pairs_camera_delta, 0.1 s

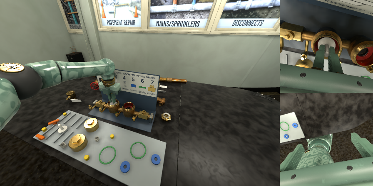R 304 19 129, 1 81 59, 94 20 -28, 110. L -167 46 604, -1 81 58, 95 19 -25, 10. Base. Head 6 36. Camera 499, 0 -81 -59

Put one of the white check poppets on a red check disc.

R: position x=+0 y=+0 z=-1 | L: position x=+0 y=+4 z=+2 rotation rx=+0.2 ry=+0.1 rz=-0.1 grip=-4 | base forward=+0 left=+0 turn_left=+0.0
